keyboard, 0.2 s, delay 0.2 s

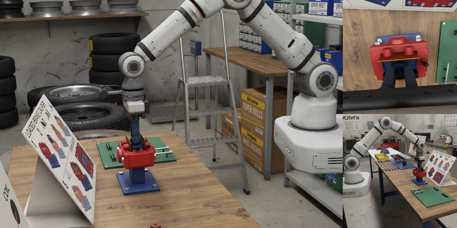R -122 448 1382, 0 100 0, -25 0 97, 16. Base. Camera 589, -1 26 96, 100 3 0

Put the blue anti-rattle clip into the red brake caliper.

> f1 x16
